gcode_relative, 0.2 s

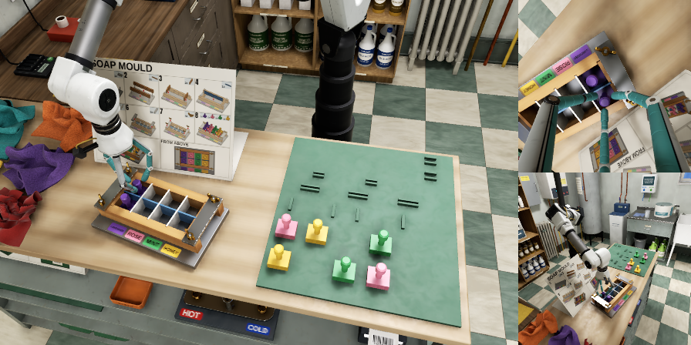R -39 -788 82, -2 1 -100, -76 65 2, 31, tips 0 -22 199, 19 11 199, -19 11 199. Base. Camera 708 -1007 914, -49 42 -76, 70 71 -6

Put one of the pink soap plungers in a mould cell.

G91 G1 X10.9 Y5.2 Z15.7 A0.0 B0.0 C0.0 S31.1
